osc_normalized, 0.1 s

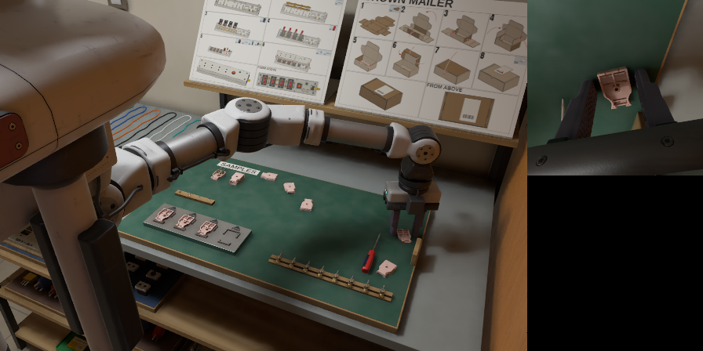R 749 -420 835, 0 0 -100, 40 -91 0, 40. Base. Camera -130 -481 1505, 76 37 -54, 43 -90 0

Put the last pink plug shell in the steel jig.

[0.000, 0.000, 0.000, 0.000, 0.000, 0.000, 0.57, 0.000, 0.000, 0.000]
